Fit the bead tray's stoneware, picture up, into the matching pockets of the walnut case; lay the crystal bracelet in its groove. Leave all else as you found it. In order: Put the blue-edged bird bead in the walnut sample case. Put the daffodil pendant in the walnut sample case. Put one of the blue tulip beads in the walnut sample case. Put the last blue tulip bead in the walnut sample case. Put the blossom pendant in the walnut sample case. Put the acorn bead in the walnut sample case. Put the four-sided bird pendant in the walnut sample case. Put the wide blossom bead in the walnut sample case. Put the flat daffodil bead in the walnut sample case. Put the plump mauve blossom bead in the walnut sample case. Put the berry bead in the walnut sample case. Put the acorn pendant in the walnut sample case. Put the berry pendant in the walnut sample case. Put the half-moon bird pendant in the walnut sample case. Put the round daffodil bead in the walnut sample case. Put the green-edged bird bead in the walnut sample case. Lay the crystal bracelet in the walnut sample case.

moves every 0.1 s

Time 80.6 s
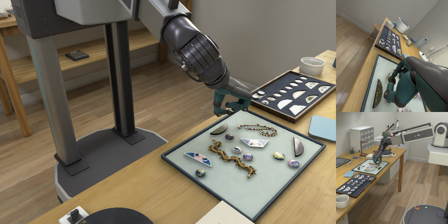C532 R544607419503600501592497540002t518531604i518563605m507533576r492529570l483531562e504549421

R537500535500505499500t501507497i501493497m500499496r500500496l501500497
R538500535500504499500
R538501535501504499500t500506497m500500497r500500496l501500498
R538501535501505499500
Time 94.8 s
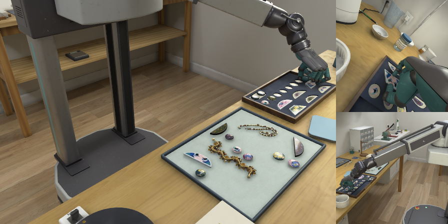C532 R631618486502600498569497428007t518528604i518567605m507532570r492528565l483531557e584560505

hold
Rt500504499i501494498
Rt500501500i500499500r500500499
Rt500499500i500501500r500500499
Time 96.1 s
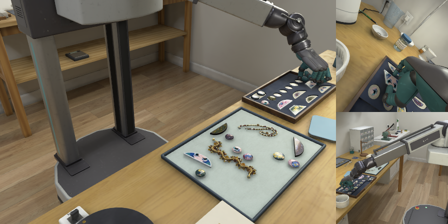C532 R631618486502600498569497428012t517525604i517570606m506535583r492530573l482531564e585560505

Rm500501503r500501503
Rm500501503r500501503l500501502
Rl500500502
Rl500500502
R500499499t500499500i500501500l500500503
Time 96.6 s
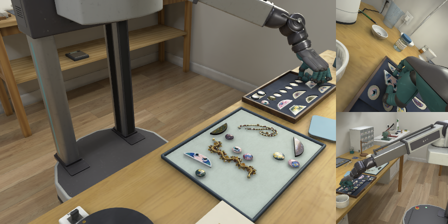C532 R631618486502600498569497428013t517525604i517570606m507536586r492531577l482532569e585560505

R500490498500499500500i500502499l500500502
R499480496500498500500i500501500r499500501
R492475485500494500500m500500501
R484476470500488500500
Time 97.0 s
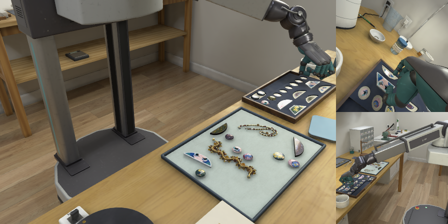C532 R629610481502600498574497433014t517524604i517571605m507536586r491531578l482532570e583554502

R478483457500485500500
R476492451500484500500
R475498450500483500500
R474500449500483500500
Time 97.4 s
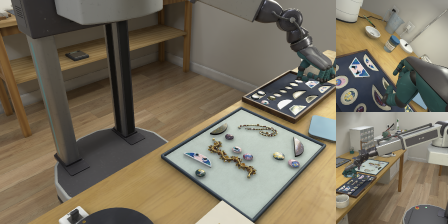C532 R619607461502600499588497453014t517524604i517571606m507536587r491531578l482532570e570550481

R474500449500484499500
R474500449500484500500
R474500450500483500500
R474500450500483500500
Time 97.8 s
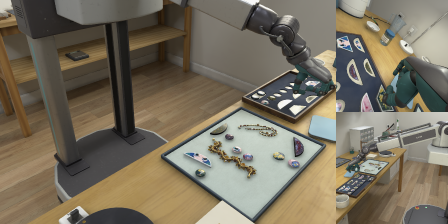C532 R608607440503600500597497476014t517524604i517571606m507536587r491531578l482532570e558550457

R474500449500483500500
R475500449500483500500
R475500450500483500500
R474500450500484500500
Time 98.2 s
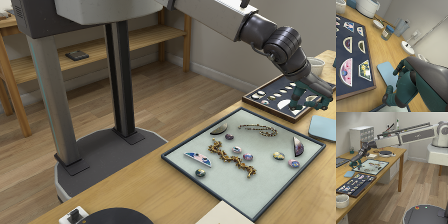C532 R597607419504600501600496501014t517524604i517571606m507536587r491531578l482532570e550550432

R474500449500484500500
R474500449500483500500
R474500450500483501500
R474501450500484501500
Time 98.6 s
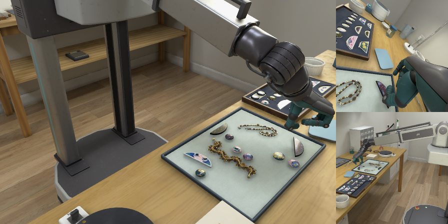C532 R586607397503600501597496525014t517524604i517571606m507536587r491531578l482532570e543551406

R475505451500484501500
R476510453500484500500
R482517465500487500500
R490524480500490501500
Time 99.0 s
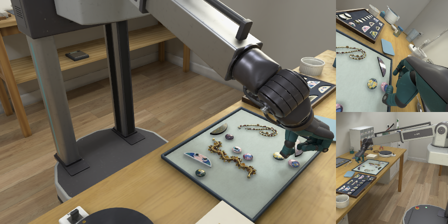C532 R577613380503600502589496545014t517524604i517571606m507536587r491531578l482532570e538555384

R496520492500494501500
R499511498
R500504500
hold
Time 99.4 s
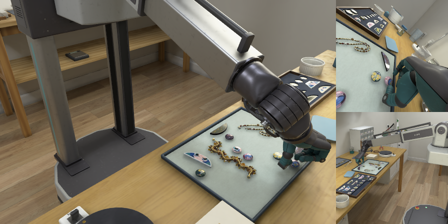C532 R576617379503600502587496548014t517524604i517571606m507536587r491531578l482532570e538560380

R500500500
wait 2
R500500500
R501501502
R502502503499500500500
R502504502
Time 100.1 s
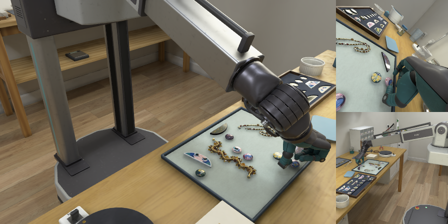C532 R577618380503600502587497548014t517524604i517571606m507536587r491531578l482532570e539561381

R500506500
R499506499
R500506499
R500506500
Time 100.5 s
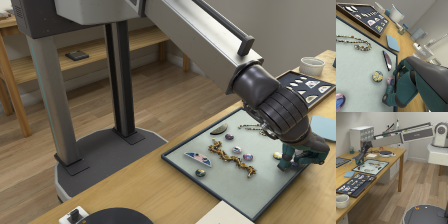C532 R577620380503600501588497548014t517524604i517571606m507536587r491531578l482532570e539563381

R500504500
hold
hold
Rt500503500i500497500
Rt501505500i501495500
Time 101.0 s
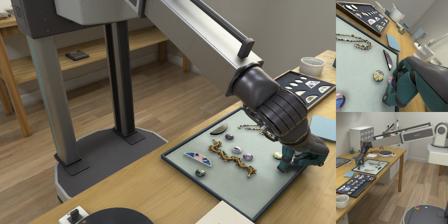C532 R577621380503600501587497548013t517525604i517570605m507536587r491531578l482532570e539564381

hold
Ri500495499
Rt500502500i500495499
Rt500498500i500499500
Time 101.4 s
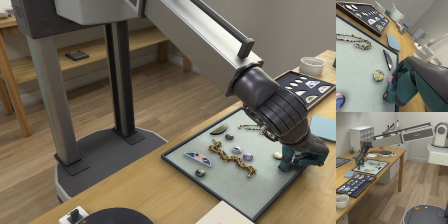C532 R577621380503600501587497548007t518529604i518565605m507536587r491531578l482532570e539564381

Rt500500499i501498499m500500499r500500499
Rt500502498i501497498m500499496r501499496l501500497
Rt500502499m500498496l502499496
Rt500504499i500495498m500498496r500499496
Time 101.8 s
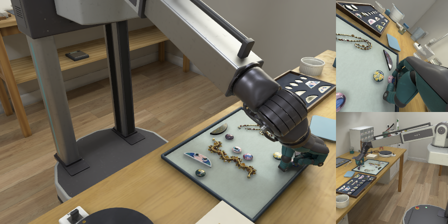C532 R577621380503600501587497548005t518529603i519564604m507535583r492530575l482531567e539564381

Rm500498496r500499496l501500496
Rm500499496r500499496l501500497
R500500500r500499496
Rm500500497r500500496l501500499
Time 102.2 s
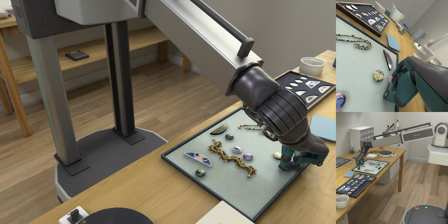C532 R577621380503600501587497548003t518530604i518564604m507533579r492529572l483531563e539564381

hold
hold
hold
R500500499
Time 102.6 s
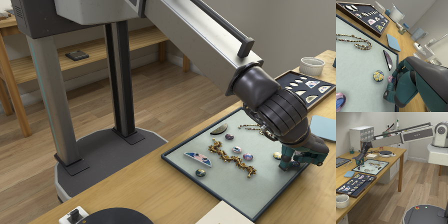C532 R577621380503600501587497548003t518530604i518564604m507533577r492530570l483531562e539564381

hold
R500499500
hold
R500499499t500503498i501495498m500500498r500500497l501500499
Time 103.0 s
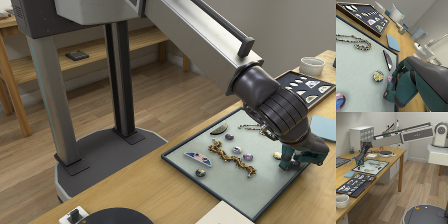C532 R577621380503600501587497548003t518531604i518563604m507533577r492530570l483531562e539563382

R500497499
R499490500t500505497i501493497m500499496r500499496l501500497
R500482502500501500500t500506497m500499496r500499496
R504474510500506500500m500499496r500499496l500500497
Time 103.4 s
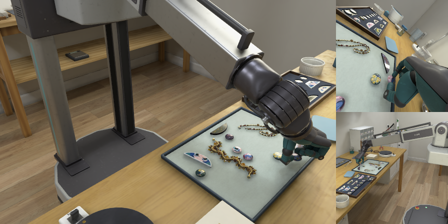C532 R577615381503600501588497547002t518531604i518563604m507533573r492529567l483531559e539560382

R508470520500511500500
R513478533500514500500m500500498r499500497
R517488543501515499500
R519495548501515499500
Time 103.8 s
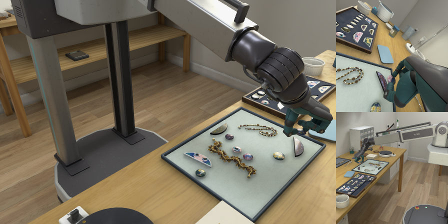C532 R583607396503600501596497527002t518531604i518563604m507533571r492529565l483531557e540551399

R519499549500515500500
R519500549500516500500
R519500549500516500500
R519500548500515499500
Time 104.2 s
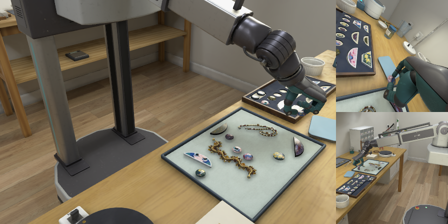C532 R592607418503600500600497504002t518531604i518563604m507533571r492529565l483531557e544550424

R519500548500515499500
R519500548500515500500
R519500549500515500500
R519500549500515499500
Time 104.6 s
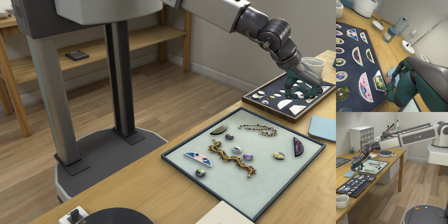C532 R600607439503600499598497482002t518531604i518563604m507533571r492529565l483531557e549550449

R519500548500515499500
R519500548501516500500
R519500549501516500500
R519499549500515500500
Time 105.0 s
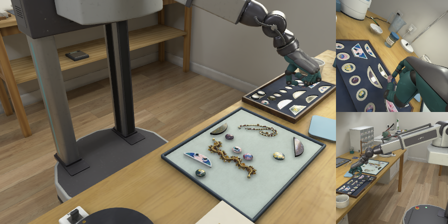C532 R608607460503600498591497460002t518531604i518563604m507533571r492529565l483531557e557550473

R519499548500515499500
R519500547501516499500
R519501547501516500500
R519505547500515500500
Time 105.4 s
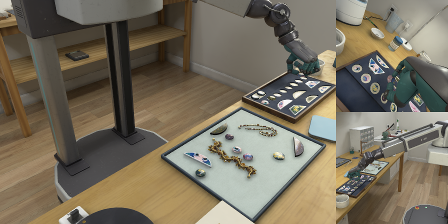C532 R617607481503600498580496440001t518531604i518563604m507533571r492529565l483531557e566550495

R517510543500514500500
R512517530501512500500
R507521516501508500500
R503516505500504500500
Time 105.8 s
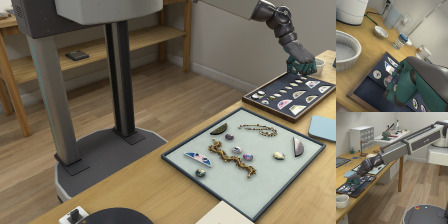C532 R621615493502600497570496428002t518531604i518563604m507533571r492529565l483531557e574556511

R500508500
R499503499
R500501499501500500500
hold
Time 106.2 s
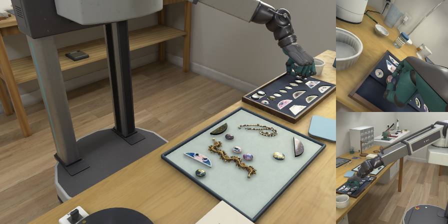C532 R621616493502600498569497428002t518531604i518563604m507533571r492529565l483531557e575558511

Rt499506496i501493498m500500499r500500498l501500500
hold
hold
R500501498
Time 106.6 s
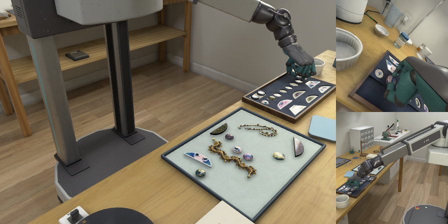C532 R621616493502600498569497428001t518532604i518564605m507533570r492528564l483531557e575558511

R500502496
R500503496
R500504497
R500505498
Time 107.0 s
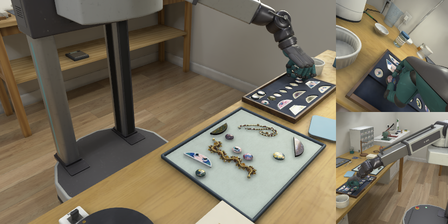C532 R621618491502600498569497428001t518532604i518564606m507533570r492528564l483531557e575559510

R500504499
hold
R500500499
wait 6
Rt500504498i501495498
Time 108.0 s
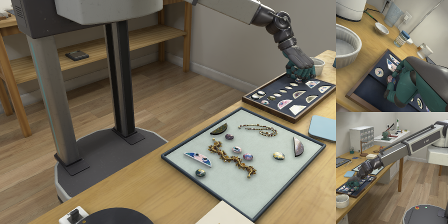C532 R621619491502600498569497428001t518532604i518564605m507533570r492528564l483531557e575560510

R500500499t500501499i500498499r500500499
Rt500499500i500501500r499500500l499500500
Rr499500500l499500500
Rt500499499i500502500r500500499l501500500
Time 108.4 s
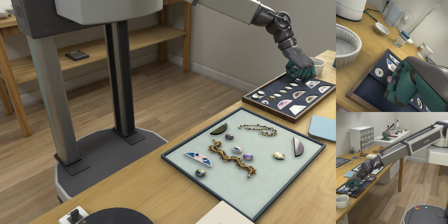C532 R621619492502600498569497428002t518531604i518564605m507533570r491528564l482531556e575560510

Rt500498500r501500500l501500500
Rt500497500i499504501
Ri499505501
hold
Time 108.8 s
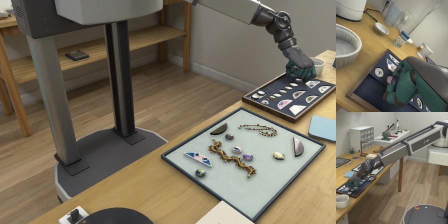C532 R621618492503600498569497428007t518528604i518567605m507533570r493528564l482531556e575560510

Ri499504501
hold
R501500498
R502500497
Ri500501501
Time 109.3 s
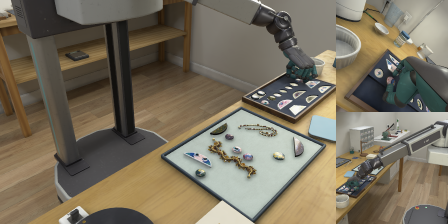C532 R622618491502600498569497428008t518528604i517569606m507533570r493528564l482531556e575560510

Ri500500501
hold
hold
R499489499t499498500i499503500m500500503r499500502l500500502
R498479495t499497500i499504500m500502508r499500503l500499505
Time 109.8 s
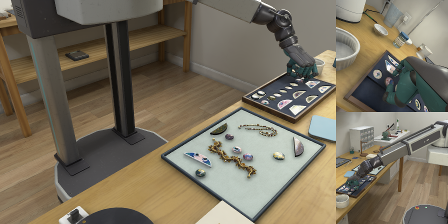C532 R622615491503600498569496428010t517527604i517571607m507533571r492528565l482531557e575558510

R491474482i500502499m500502509r499501509l500501509
R484477468t500498500i500500499m500502509r500501507l500501506
R479484457500501500500m499502508l500501504
R476494452m499502507r500501503l500501507
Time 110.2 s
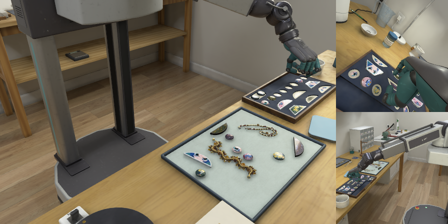C532 R614607477503600498569497428014t517524604i517572606m506535582r492529573l482531564e569550500

R475499451r499502505l500501506
R475500450r500501503l500501502
R475500450m500500502r500501502l500501502
R475500450
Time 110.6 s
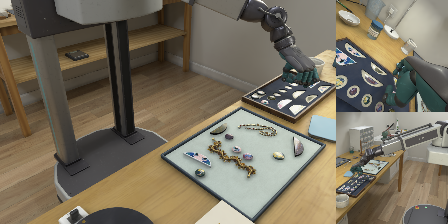C532 R604607456502600498569497428014t517524604i517572606m506536586r492531577l482532569e559550483

R475500450l500500502
R475500450
R475500451
R475500451m500501500
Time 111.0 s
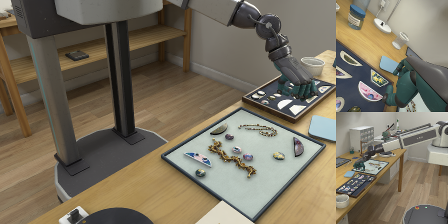C532 R593607435502600498569497428014t517524604i517572606m506536587r492531578l482532570e550550465

R475499450
R474499450
R475500450
R475500451
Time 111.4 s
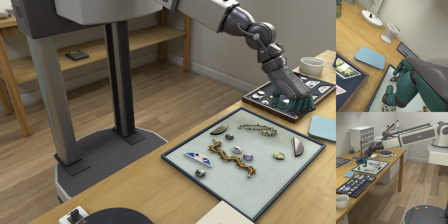C532 R582607414503600498569497428015t517524604i517572606m506536586r492531578l482532570e541549448

R475500450
R475501451
R476507452
R477513456
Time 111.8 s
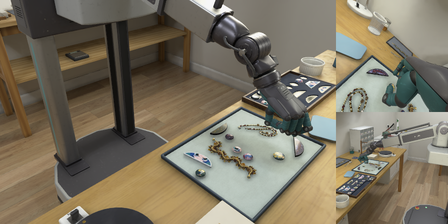C532 R572609393503600498569497428015t517524604i517572606m506536586r492531578l482532570e533551430

R484521470
R492525485
R497519494
R499509498
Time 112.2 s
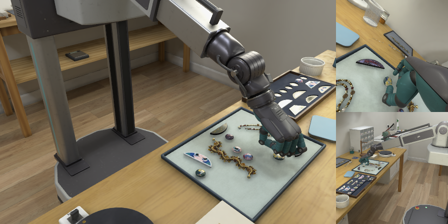C532 R569617387503600498569497428015t517524604i517572606m506536586r492531578l482532570e529558422

hold
hold
hold
R501502499
R502503499
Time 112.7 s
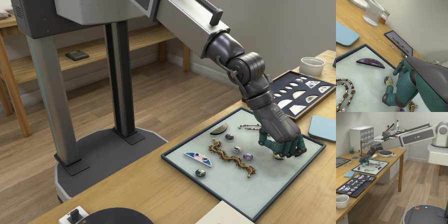C532 R569618387502600498569497427015t517524604i517572606m506536586r492531578l482532570e530559422

R502504499
R501505499
R500506499
R500506500
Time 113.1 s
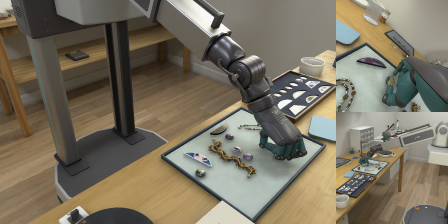C532 R569620387502600498569497428015t517524604i517572606m506536586r492531578l482532570e530561422

R500506500
R500505499
hold
R500500500
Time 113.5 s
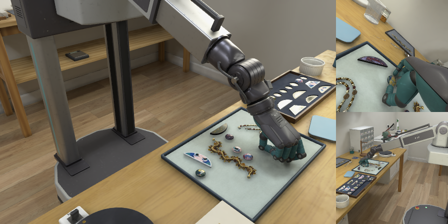C532 R569621387503600498569497427015t517524604i517572605m506536586r492531578l482532570e530562422

Ri500499500
R500500499i500499500
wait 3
Rt500503500i500497500
Rt500505500i500495500
hold
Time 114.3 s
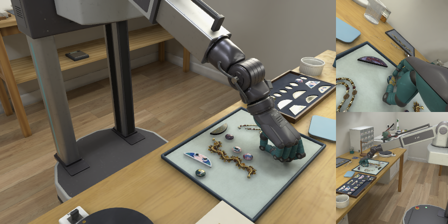C532 R569621387502600498569497427010t517527604i517568605m506536586r492531578l482532570e530562422

Ri501495499
Rt500498500i500499499
Rt500501499i500497498m500499499r500500499l501500499
Rt500502499i500497499m500498496r500499496l501500497
Rt501504499i501496499l502499496
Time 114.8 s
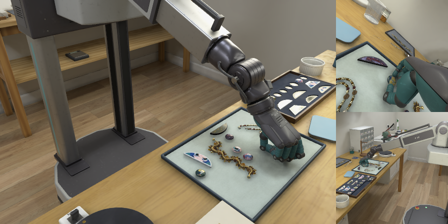C532 R569621387502600498569497427007t517528604i518566604m506535584r492531576l482532568e530562422

Ri501496499m500498496r500499496l501499496
Rt501504499m500498496r500499496l501499496
Ri500496499m500499496r500499496
Rt500504498r500499496
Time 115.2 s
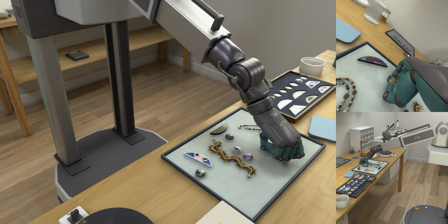C532 R569621387502600498569497427005t518529604i518565604m506533580r492529572l483531563e530562422

Rm500500497
hold
hold
R500491499
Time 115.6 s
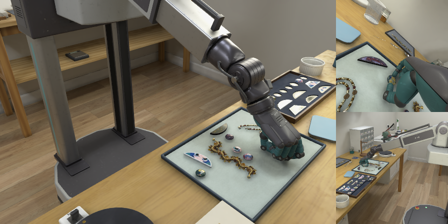C532 R569621387502600498569497427005t518529604i518565605m506533577r492529571l483531563e530562422

R500480501
R504471510
R510470522t499505498i501493497m500500498r500500497l501500499
R516478534m500499496r500500496l501500498
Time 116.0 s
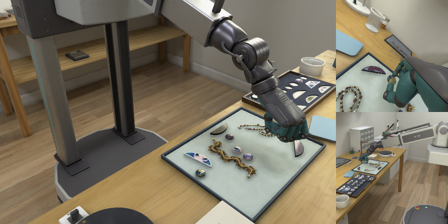C532 R572609394502600497569496427004t518530604i518565605m506533576r492529570l483531562e531553427

R520489542t500506498i502492497l501500497
R521496545500500500500m500499496r500500496l501500497
R521499546
R522500547i501492496m501500497r499500496l501500498
